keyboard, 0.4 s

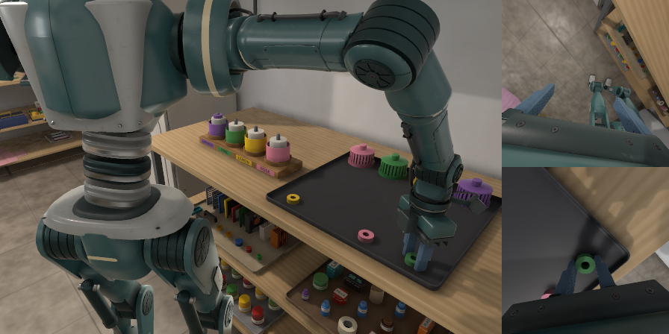R 326 483 528, 0 100 0, 13 0 -99, 33. L -510 245 976, 0 100 0, 99 0 -17, 110. Base. Camera 502, -1 45 89, 100 2 0

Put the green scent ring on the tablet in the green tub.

R> a24 r36 w39 x6
